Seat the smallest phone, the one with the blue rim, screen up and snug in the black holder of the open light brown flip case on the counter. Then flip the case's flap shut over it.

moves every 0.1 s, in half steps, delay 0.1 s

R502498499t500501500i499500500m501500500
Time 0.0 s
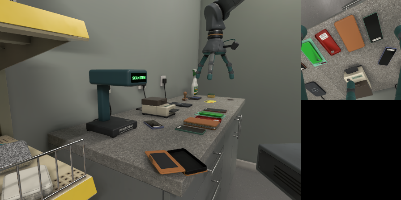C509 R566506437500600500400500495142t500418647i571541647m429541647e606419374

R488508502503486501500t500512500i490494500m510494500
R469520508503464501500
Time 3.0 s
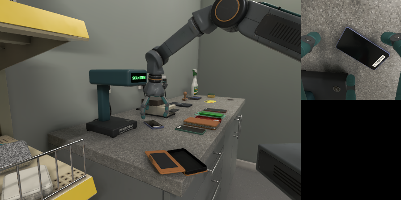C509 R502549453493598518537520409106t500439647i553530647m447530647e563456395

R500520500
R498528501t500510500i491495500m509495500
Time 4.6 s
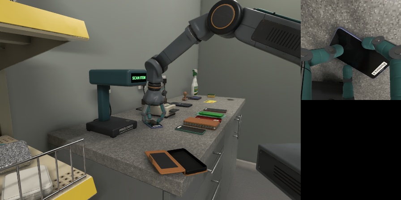C509 R502558453493598517537519409041t500480642i531509646m468509646e561461396

hold
hold
hold
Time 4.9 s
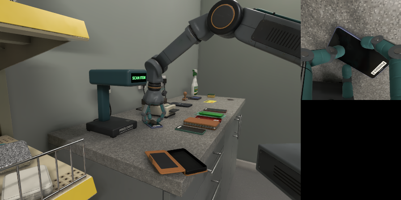C509 R502558453493598517537519409041t500480642i532508646m469509646e561461396

hold
R502498499500502500500
R504494500500512500500
R511490500500526500500
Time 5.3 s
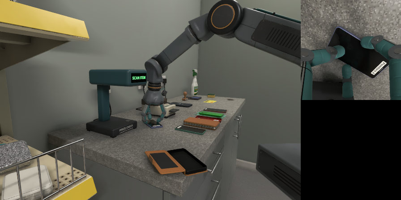C509 R502558453493598517535519408041t500480642i532508646m469509646e560461396

R520480497500544500500
R533470492500560500500
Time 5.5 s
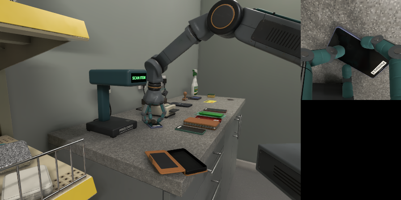C509 R503557453495598518526519405041t500480642i532508646m469509646e561460396

R549460477500574500500
R564454461500582500500
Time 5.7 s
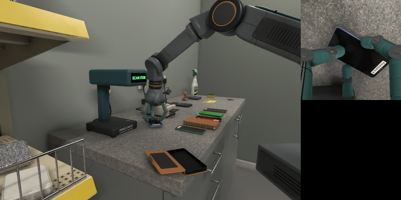C509 R507553451499598519502519402041t500480642i532508646m469509646e562457395

R570454437500590500500
R572456419499594498500
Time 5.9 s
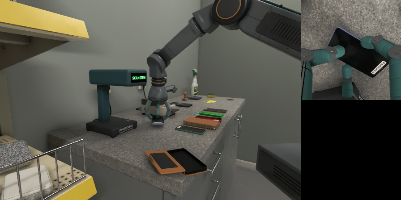C509 R512551448502598518484519403041t500480642i532508646m469509646e564452392

R566464402499598498500
R558470393499598498500
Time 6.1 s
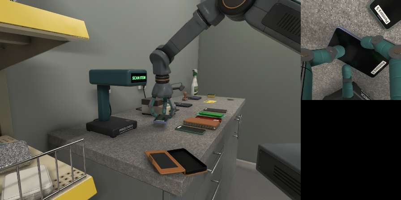C509 R517548440507598517458519411041t500480642i532508646m469509646e567446388

R548476385499600498500
R538482381499600498500
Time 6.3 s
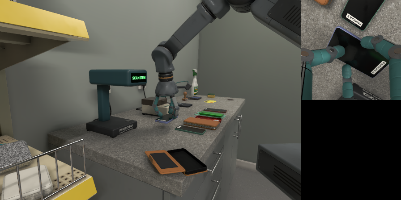C509 R521546431512598514436519426041t500480642i532508646m469509646e568442383

R528488378499600498500
R521492374499598498500
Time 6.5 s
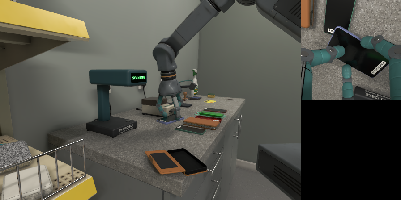C509 R524545422516598511418519446041t500480642i532508646m469509646e569439379

R514496375499598498500
R507498373498598501500
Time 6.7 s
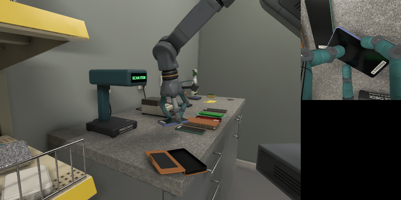C509 R525544409518598505405519477041t500480642i532508646m469509646e569436375

R501502373498600501500
R497504375498600501500
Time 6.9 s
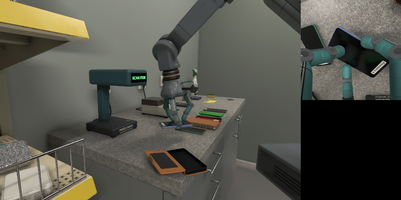C509 R526545401519598501402519497041t500480642i532508646m469509646e569435371

R494508376497600499500
R489510376497598499500
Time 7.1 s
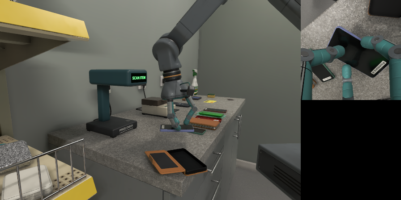C509 R525545391518598496405519524041t500480642i532508646m469509646e569434368

R487514376498598501500
R488516378500598500500
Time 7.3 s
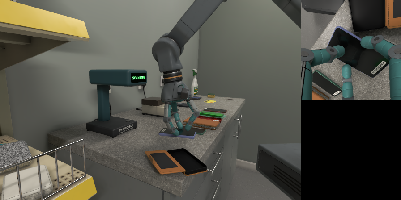C509 R523547378516598490418519554041t500480642i532508646m469509646e568433364

R492516390500596500500
R497518403498590501500
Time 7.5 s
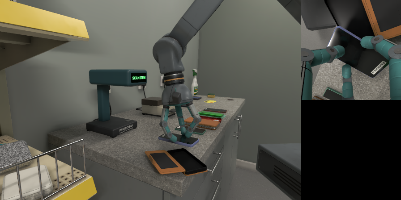C509 R523549369513598486435519574041t500480642i532508646m469509646e568432361

R506516427498580501500
R511512449498568501500
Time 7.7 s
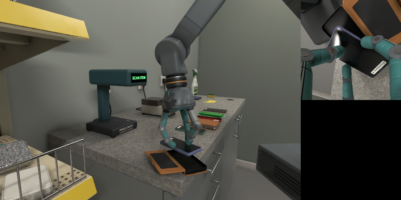C509 R523550364510598484449519584041t500480642i532508646m469509646e569431359

R511506472500546500500
R508502486500526500500
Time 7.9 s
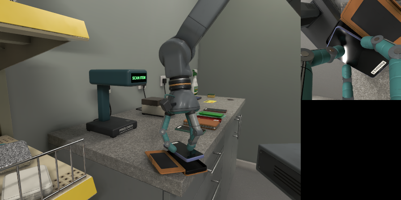C509 R523551361507598482465519592041t500480642i532508646m469509646e569430358

hold
hold
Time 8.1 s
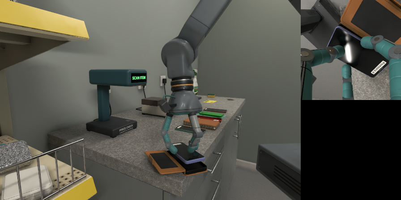C509 R524551360507598482467519592041t500480642i532508646m469509646e570430357

hold
hold
hold
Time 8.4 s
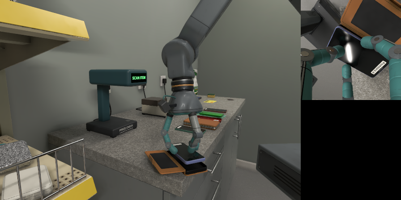C509 R524551360507598482467519593041t500480642i532508646m469509646e570430357

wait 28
R503498501
R505502502501500502500
R509506501503502503500
R509508501506502504500
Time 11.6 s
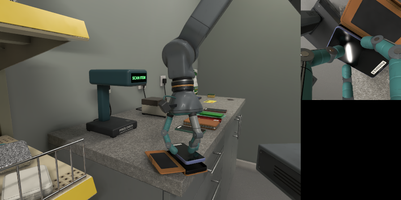C509 R524552360506598482467519593041t500480642i532508646m469509646e570430357

R506508500506502504500
R504508500
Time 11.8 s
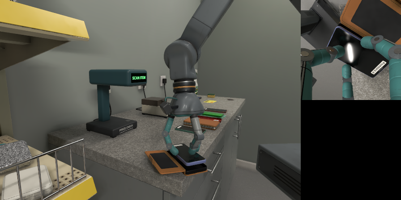C509 R525553360505599485468516593041t500480642i532508646m469509646e570430357

R502506499
R502506499
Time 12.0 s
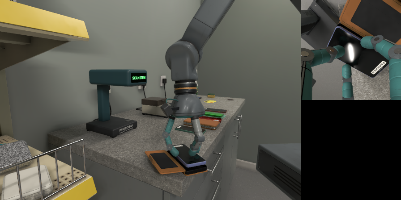C509 R525553360504599485468516593041t500480642i532508646m469509646e570430357

R502506499
R503506501
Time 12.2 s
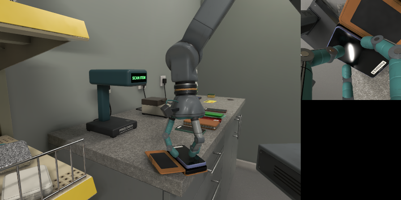C509 R525554360504599485468516593041t500480642i532508646m469509646e569430357

R503506501
hold
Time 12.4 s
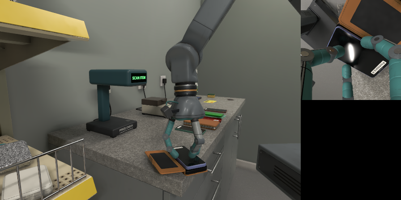C509 R525555360504599485468516593041t500480642i532508646m469509646e569430357

hold
hold
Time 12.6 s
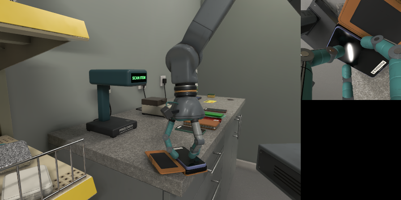C509 R525555360504599485468516593041t500480642i532508646m469509646e569431357

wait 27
Rt500499500i479493492m521492492
Rt500493502i485496495m514496495
Rt500481504i500505499m499505499
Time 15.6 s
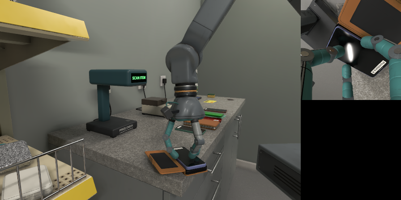C509 R525555360504599485468516593041t500479642i532506646m469507646e569431357

Rt500473505i512513501m488513501
Rt500476503i515515501m485515501
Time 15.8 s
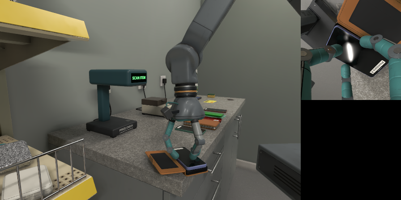C509 R525555360504599485468516593049t500469645i532508645m468509645e569431357

R501500502t500486501i513518501m487516501
Ri508510500m495509500
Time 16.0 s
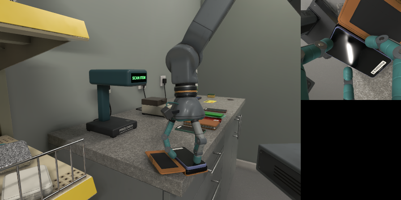C509 R525555360504599485468516593075t500453647i540517646m458519647e569431357

Ri505509500
Ri504508500m501501500
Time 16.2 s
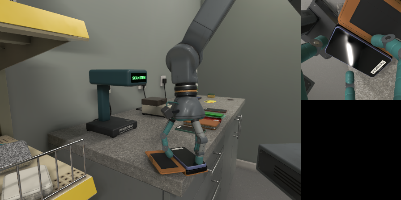C509 R525555360504599485468515593083t500450647i543522646m456525647e569431357

Rm501500500
R503500501i503507501
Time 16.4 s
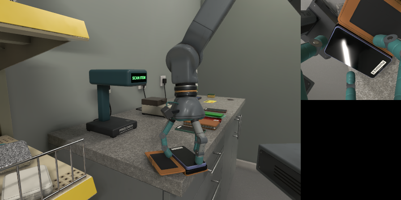C509 R525555360504599485468515593085t500450647i544525646m456526647e569431357

R503498501
R501494502
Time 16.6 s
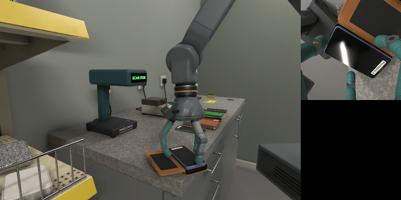C509 R525555360504599485468515593086t500450647i545527646m456525647e569430357

R497488510506500500500
R494482519512500504500i501502500
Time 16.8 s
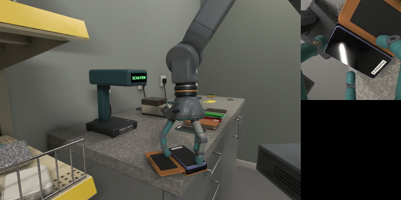C509 R524554361504599486468515594087t500450647i546529647m456525647e569430357

R489476534517500506500i499498500
R485474546522500507500i498496500
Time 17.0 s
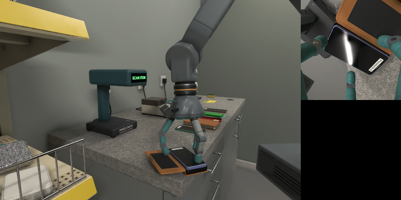C509 R524553363502599490468510594087t500450647i546530647m456525647e571429356

R482476554524500508500i498496500
R483482556524500508500i498497500
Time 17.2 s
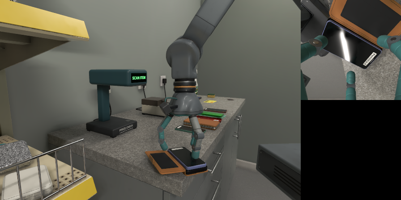C509 R522551366501600495467505594086t500450647i545527647m456525647e572428356

R484492549523498509500
R489502538520498507500
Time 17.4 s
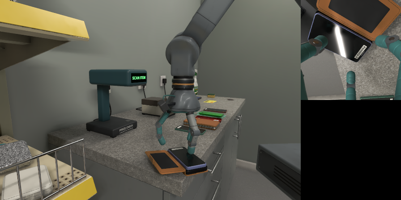C509 R520550372498600503467497594085t500450647i544526647m456525647e572428356

R494510524515498505500
R498518511510500503500
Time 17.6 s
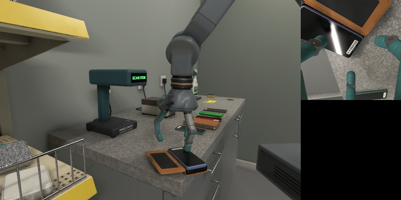C509 R520550375497600508467492594085t500450647i544525647m456525647e572428356

R500522504
R501524502
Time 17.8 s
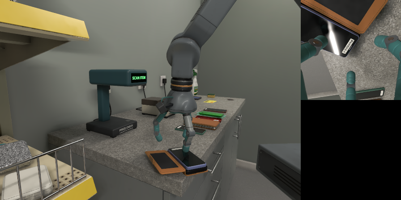C509 R519552375496600509467490594085t500450647i544525647m456525647e571429356

R502524499
R502526499
